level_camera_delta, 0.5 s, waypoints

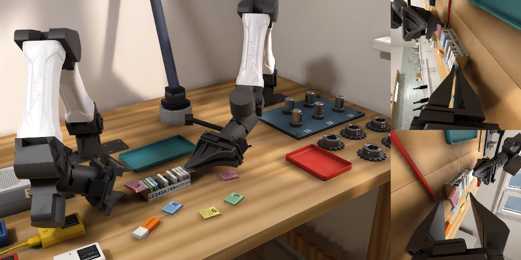R -167 501 793, 79 46 42, 32 -88 35, 52. L -28 516 874, -60 40 -70, 28 92 29, 6. Camera 1347, -1 44 90, 100 3 0

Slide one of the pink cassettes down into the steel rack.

R502500502502501494500 L501500500501500501496
